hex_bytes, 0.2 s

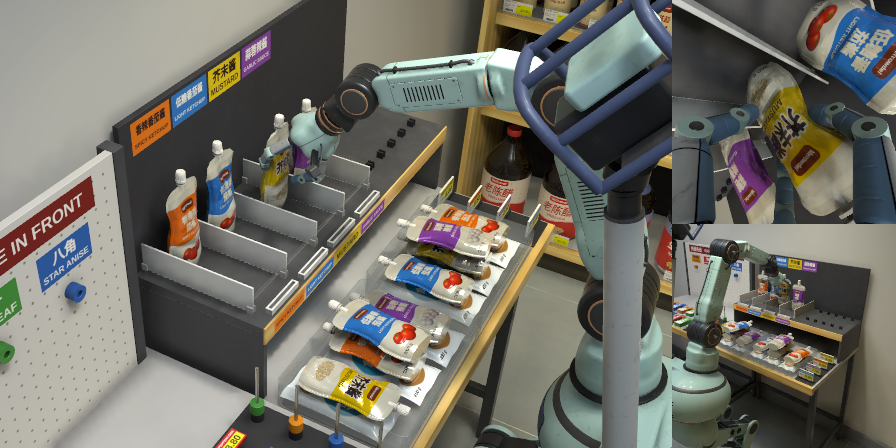R -59 929 1432, -54 79 29, -70 -61 37, 57, tips 0 -37 147, 32 18 146, -31 19 147. Base. Camera 1214, 3 60 80, 100 -4 0

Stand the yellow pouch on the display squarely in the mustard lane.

800800800800800800B3C80080080080980780E800800800800800800
